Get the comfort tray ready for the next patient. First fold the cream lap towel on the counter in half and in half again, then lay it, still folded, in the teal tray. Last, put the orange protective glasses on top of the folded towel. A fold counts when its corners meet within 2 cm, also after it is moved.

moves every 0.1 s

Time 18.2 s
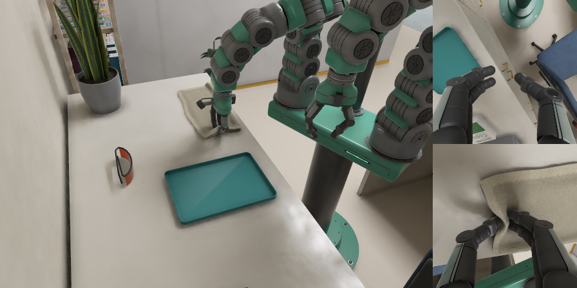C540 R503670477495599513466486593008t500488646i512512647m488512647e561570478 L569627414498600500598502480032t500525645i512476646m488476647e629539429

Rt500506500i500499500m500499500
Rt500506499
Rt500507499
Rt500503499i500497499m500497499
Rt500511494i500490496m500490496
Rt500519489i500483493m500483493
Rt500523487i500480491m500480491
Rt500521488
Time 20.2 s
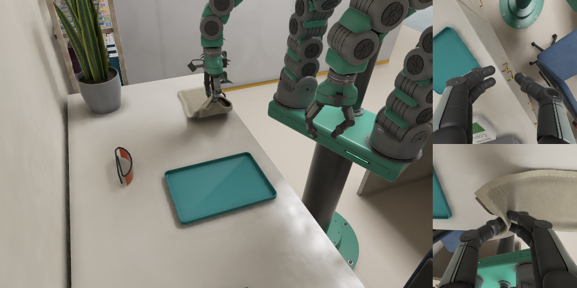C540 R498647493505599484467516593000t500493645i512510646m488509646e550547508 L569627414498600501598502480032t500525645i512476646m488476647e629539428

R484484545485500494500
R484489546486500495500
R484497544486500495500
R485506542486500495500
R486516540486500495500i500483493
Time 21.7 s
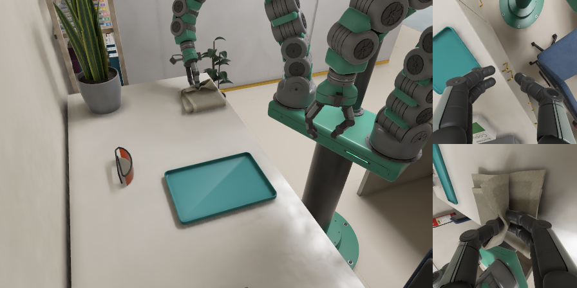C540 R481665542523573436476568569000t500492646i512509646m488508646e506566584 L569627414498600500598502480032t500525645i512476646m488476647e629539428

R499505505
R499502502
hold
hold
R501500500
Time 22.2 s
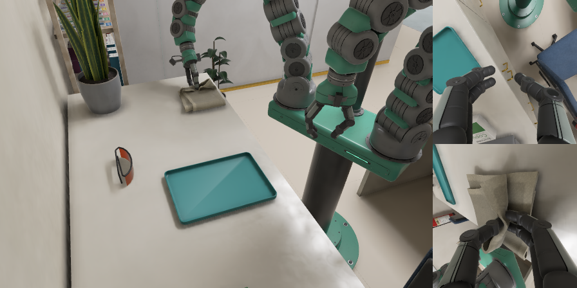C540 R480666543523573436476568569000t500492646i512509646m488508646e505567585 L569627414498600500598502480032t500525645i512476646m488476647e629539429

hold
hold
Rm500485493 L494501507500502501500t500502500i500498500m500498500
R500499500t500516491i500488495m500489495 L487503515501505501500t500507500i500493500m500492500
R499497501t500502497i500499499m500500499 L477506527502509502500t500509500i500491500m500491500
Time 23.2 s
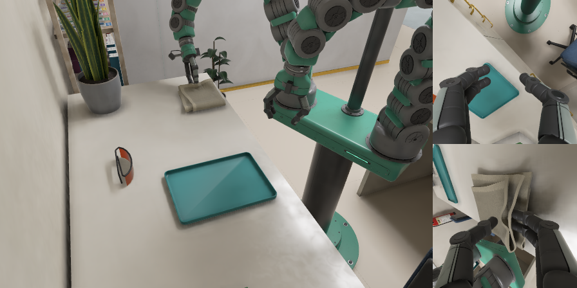C540 R479661548523573436476568569024t500479646i512520647m488520646e506564587 L546633442492599509586511450050t500534646i512467646m488467647e612542435

R492484526504500502500t500501500 L460510547504516505500
R492481533506500502500i500499500m500499500 L459510547504516505500
R492480538508500502500 L459511547504516505500e465515513
R491480541509500503500 L460512548504516505500
R492479542510499503500 L460511548504516505500
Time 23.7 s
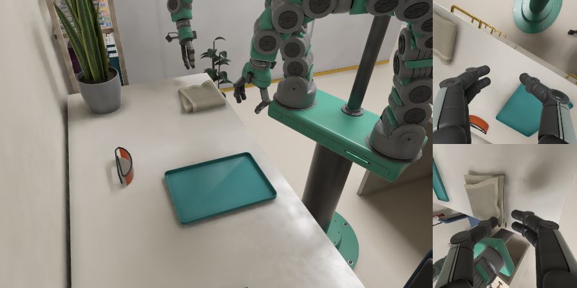C540 R475651567519582446473557578022t500480646i512519647m488519646e510557589 L524638468489598518566521428050t500534646i512467646m488467647e593548444

R492480542510499503500 L460510547504515505500
R491481541509500504500 L460511547504515505500
R493482538508500503500 L459511547504516506500
R495486528507500502500 L460512547504516505500
R496491518505500501500 L462512545504515505500
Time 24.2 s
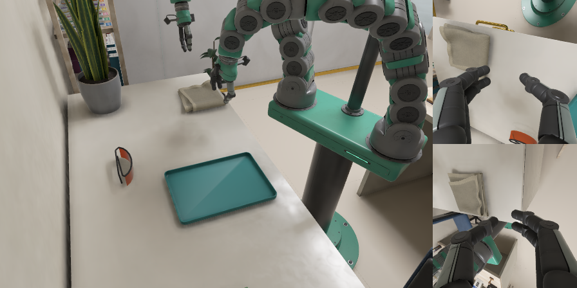C540 R471642586514590459470543585022t500480646i512519647m488519646e513552592 L503643493489595528542530414050t500534646i512467646m488467647e572558458

R498497509 L468516542503511504500
R499499503 L474518537502508504500
L482522531
L487521525501501501500
L492517518
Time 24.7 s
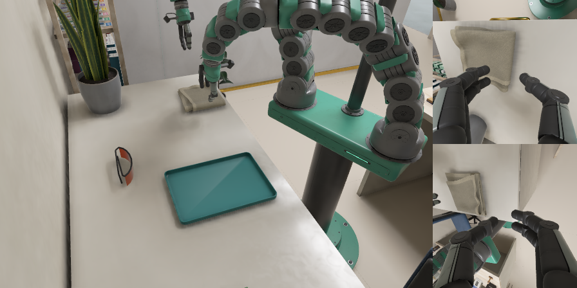C540 R471642588514591460470542585022t500480646i512519647m488519646e513551592 L493653511489594532532534411050t500534646i512467646m488467647e560568473

L495512511
L498505505
L499501502
hold
hold
L499505501
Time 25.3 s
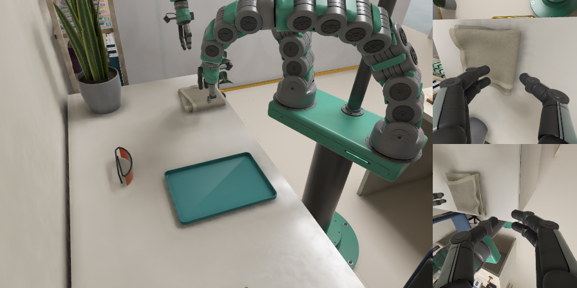C540 R471642588514591460470542585022t500480646i512519647m488519646e513551592 L492656513489594532532534412050t500534646i512467646m488467647e558570475

L499510502
L499517504
L499521504
L499522503
L500519502
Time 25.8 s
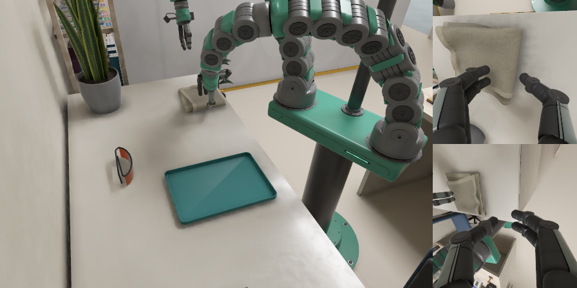C540 R471642588514591460470542585022t500480646i512519647m488519646e513551592 L491664514489594532532534412050t500534646i512467646m488467647e555574477

L500514501
L500509500
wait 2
L501503500
hold
Lt500498501i500502501m500503500
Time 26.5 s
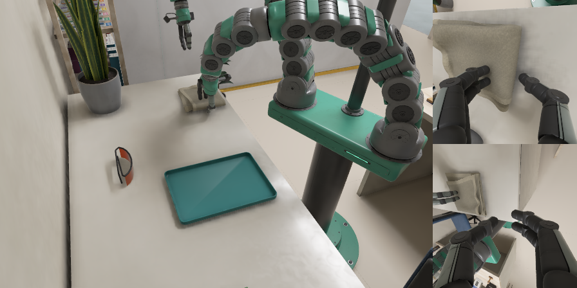C540 R471642588514591460470542585022t500480646i512519647m488519646e513551592 L491668514488594532532534411049t500533645i512467646m488467647e555576477

Lt500496501i500504501m500505500
Li500505500m500505500
Lt500495500i500505500m500505500
Lt500495500i500506500m500505500
Lt500495500i500505500m500505500
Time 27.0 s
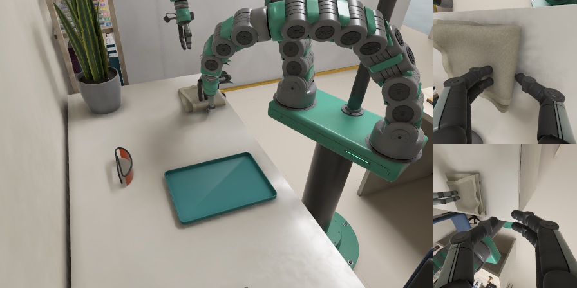C540 R471642588514591460470542585022t500480646i512519647m488519646e513551592 L491668514488594532532534411037t500527645i512472647m488473647e555576477

Lt500495500i500505500m500505500
Lt500495500i500506500m500505500
Lt500495500m500505500
Lt500495500i500506500m500506500
Lt500495500i500506500m500506500
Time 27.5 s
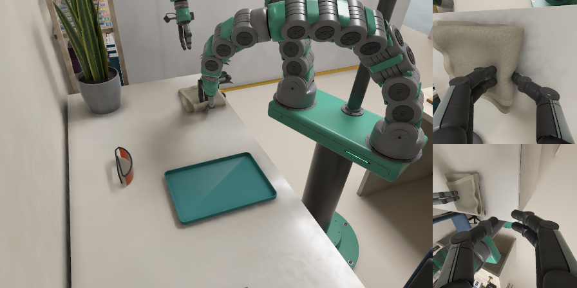C540 R471642588514591460470542585022t500480646i512519647m488519646e513551592 L491668515489594532532534412023t500519645i512479647m488479647e555576476

Lt500495500i500506500m500506500
Lt500495500i500507499m500506499
Lt500495500i500507499m500507499
Lt500495500i500507499m500507499
Lt500495500
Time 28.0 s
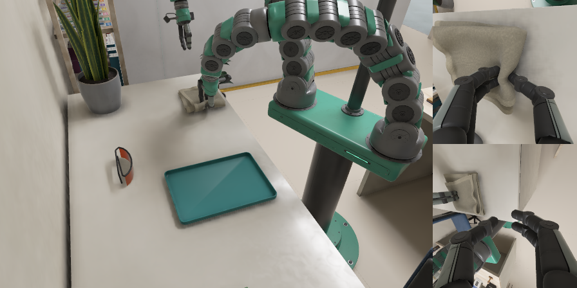C540 R471642588514591460470542585022t500480646i512519647m488519646e513551592 L491668515489594532532534412011t500513646i512485647m488485647e555576476

Lt500494499i500507499m500507499
Lt500498499i500507499m500507499
Li500507499m500503499
Lt500493497i500506497m500506497
Lt500484493i500512494m500513494
Lt500476489i500517492m500519492
Lt500476487i500519491m500520491
Li500518492
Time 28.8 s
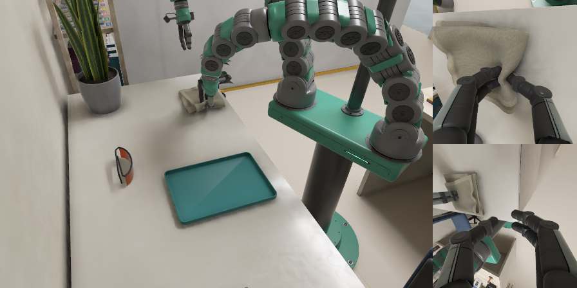C540 R471642588514591460470542585022t500480646i512519647m488519646e513551592 L491668515489594532532534412005t500510645i512488647m488487647e555576476

Lt500478488
Lm500519492
hold
L500500499
L500497494500502500500
L501494486501503501500
L502490474503505501500
L502487464504508501500
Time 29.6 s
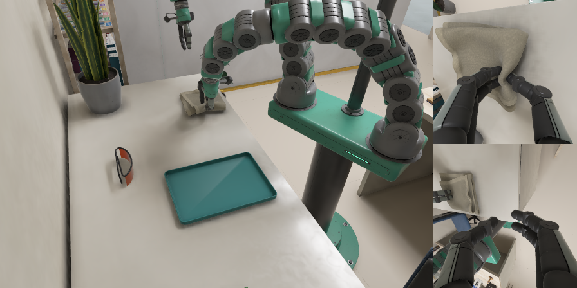C540 R471642588514591460470543585022t500480646i512519647m488519646e513551592 L492665506490593536526537411004t500509645i512488647m488488647e556576470

L499489457504510501500
L498494453505511501500e499513468
L496497451505511501500
L496501450504511500500
L495501450503509500500
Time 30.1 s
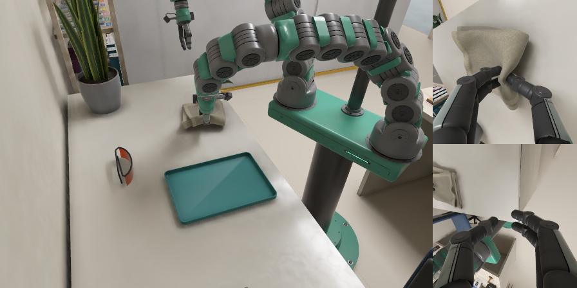C540 R471642588514591460470543585022t500480646i512519647m488519646e513551592 L491663481496589545508545411004t500509645i512488647m488488647e555582454

L495500451502508500500
L496497452501506500500
L497496453500504500500e488517487
L500494454500501500500
L502494456500498500500e498501474
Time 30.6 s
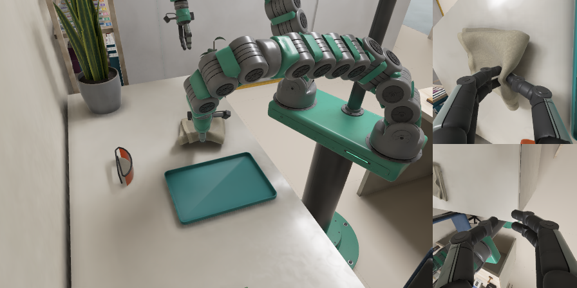C540 R471642588514591460470542585022t500480646i512519647m488519646e513551592 L490661456499588547502547412004t500509645i512488647m488488647e549590445

L505494455500495500500e507487462
L508494454500491500500e514483459
L513496455500488499500e521483461
L514497454499487500500
L516500457500488500500
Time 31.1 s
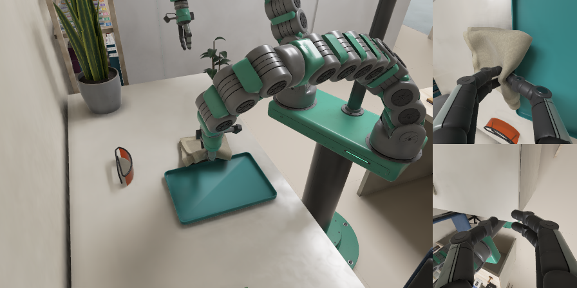C540 R471642588514590460470543585022t500480646i512519647m488519646e513551592 L495659432490588546518547414004t500509645i512489647m488488647e557583426

L515500458500490500500
L514500460498493500500
L513501464497496499500
L511503467497497499500
L510505471497498499500
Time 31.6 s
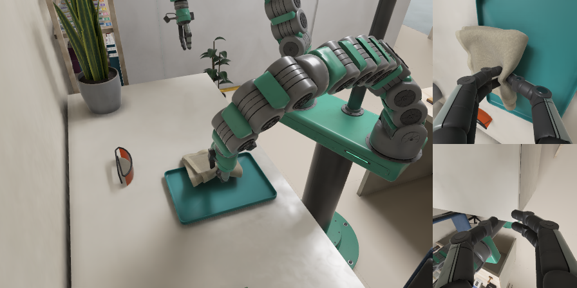C540 R471642588514591460470543585022t500480646i512519647m488519646e513551592 L502660412486590542527544415004t500509645i512489646m488488647e564583415

L509506474497499499500
L508507478497499499500
L507509480497499499500e503501489
L507510480497499499500e503501488
L507509481
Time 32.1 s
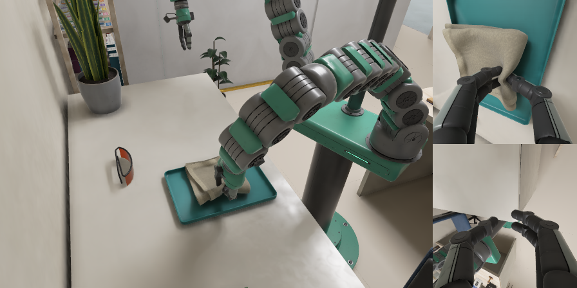C540 R471642588514591460470542585022t500480646i512519647m488519646e513551592 L506664400487592537529539413004t500509645i512489646m488488647e566584409

L506508484498500499500
L504506487498500499500
L502504492
L501502496499499500500
L501501498
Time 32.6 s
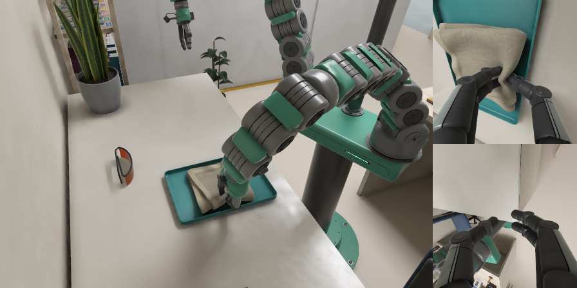C540 R471642588514591460470542585022t500480646i512519647m488519646e513551592 L508666396488593535530537412004t500509645i512489646m488488647e566586407

hold
hold
R498500492500497501500t500498500i500502500m500502500 L500496500
R496501481501494502500t500493500i500507500m500507500 L500491500t500485492i500512495m500513494
R492501467502490503500t500487500i500513500m500513500 L500483499t500499497i500500498m500501497
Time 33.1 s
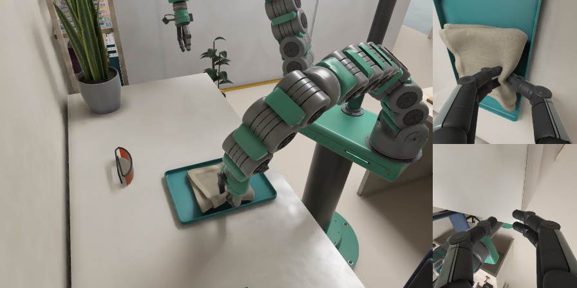C540 R469642582515591462464541584029t500476646i512522647m488522646e512551589 L508664395488593535530537412004t500510645i512489646m488488647e566585407

R489501455502487504500t500484500i500517500m500517500 L501476499t500512500i500490500m500491499e502487499
R487501447502485505500t500484500i500516500m500516500 L505471497500497499500t500514500i500488500m500489500e508480497
R487501444502484505500i500511500m500511500 L510471495501493498500t500514501i500488501m500489501
R486501443502483505500 L520475489501485497500i500494501
R486502443502483506500 L529481484500478495500t500502500i500498500m500498500
